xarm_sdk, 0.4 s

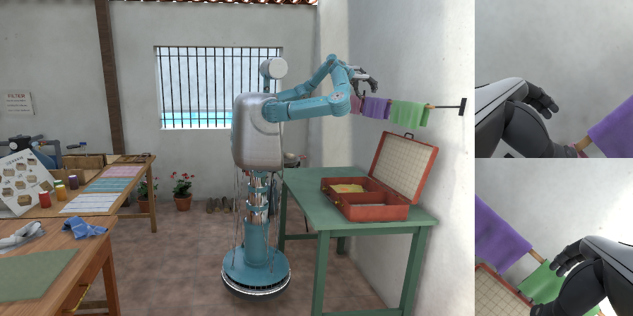R 548 -163 607, 45 -1 -89, 89 0 45, 58, tips 15 10 124, 21 83 125, 4 83 126. L 649 125 661, 45 -1 -89, -89 0 -45, 57, tips 15 -11 125, 21 -83 125, 4 -83 125. Base. Camera -261 -1624 682, 8 96 -27, 100 -8 0
right.set_servo_cartesian([548.3, -163.2, 606.7, 153.2, 0.4, 89.9])
right.set_gripper_position(515)
right.move_thumb(15.4, 10.3, 124.4)
right.move_index(21.0, 83.5, 125.2)
right.move_middle(3.9, 83.4, 125.7)
left.set_servo_cartesian([648.5, 125.0, 661.1, -153.0, -0.6, -90.1])
left.set_gripper_position(507)
left.move_thumb(14.9, -10.6, 124.5)
left.move_index(21.3, -82.6, 125.3)
left.move_middle(3.9, -83.0, 125.4)
base.move(0.0, 0.0, 0.0)

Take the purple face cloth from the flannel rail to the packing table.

right.set_servo_cartesian([592.5, -96.9, 609.8, 155.1, 1.2, 89.9])
right.set_gripper_position(516)
right.move_thumb(15.6, 10.2, 124.5)
right.move_index(21.0, 83.2, 125.2)
right.move_middle(3.9, 83.1, 125.6)
left.set_servo_cartesian([673.3, 118.8, 645.9, -155.4, -1.8, -90.1])
left.set_gripper_position(512)
left.move_thumb(15.1, -10.9, 124.5)
left.move_index(21.3, -83.0, 125.3)
left.move_middle(3.9, -83.2, 125.5)
base.move(0.0, -0.1, 0.0)
